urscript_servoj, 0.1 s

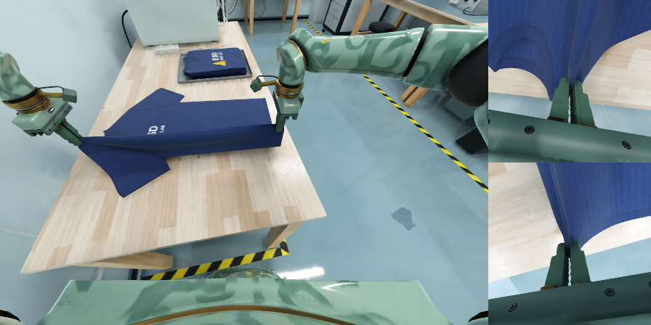R joints 111 22 -108 81 -105 92 -66, 567 -112 113, -1 1 -100, 100 8 0, 5. L joints 119 69 -119 79 -110 96 -106, 510 511 112, 0 0 -100, -100 -9 0, 5. Torso joints 260. Base. Head 0 56. Camera 171 0 483, 57 0 -82, 0 -100 0
servoj([1.9326, 0.3806, -1.8920, 1.4050, -1.8363, 1.6029, -1.1507]) # right
rq_move(243) # right
servoj([2.0798, 1.1958, -2.0753, 1.3779, -1.9158, 1.6671, -1.8463]) # left
rq_move(243) # left
set_torso([0.260])
set_base([0.000, 0.000, 0.0000])
set_head([0.0011, 0.9689])

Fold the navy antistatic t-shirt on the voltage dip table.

servoj([1.9661, 0.3598, -1.8885, 1.3563, -1.8148, 1.6451, -1.2012]) # right
rq_move(239) # right
servoj([2.1157, 1.1651, -2.0730, 1.3332, -1.9219, 1.7274, -1.8905]) # left
rq_move(240) # left
set_base([0.000, 0.000, 0.0003])
